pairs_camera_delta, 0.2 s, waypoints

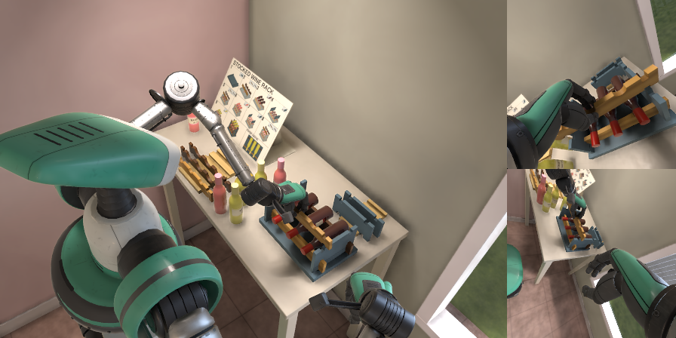R 205 287 815, 0 71 71, 18 -69 70, 25, tips 15 27 124, 24 67 125, 6 67 125, -10 40 66, -22 39 59. L 131 128 1190, 17 61 78, -79 55 -26, 6, tips 14 -37 124, 23 -57 126, 5 -57 125, -9 -41 59, -20 -38 54. Base. Camera 1093, 1 -71 -70

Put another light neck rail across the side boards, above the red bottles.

R: position x=+0 y=+0 z=+0 grip=+1 thumb thumb_x=+0 thumb_y=-1 thumb_z=+0 index index_x=+0 index_y=+0 index_z=+0 middle middle_x=+0 middle_y=+0 middle_z=+0 ring ring_x=+0 ring_y=+0 ring_z=-1 little little_x=+0 little_y=+0 little_z=+0 | L: position x=-1 y=+2 z=+0 rotation rx=+0.5 ry=+0.7 rz=+0.0 grip=-6 thumb thumb_x=+4 thumb_y=-25 thumb_z=-11 index index_x=-2 index_y=+13 index_z=-5 middle middle_x=+0 middle_y=+12 middle_z=-6 ring ring_x=+0 ring_y=+1 ring_z=+0 little little_x=+1 little_y=+0 little_z=+0 | base forward=+0 left=+0 turn_left=+0.0
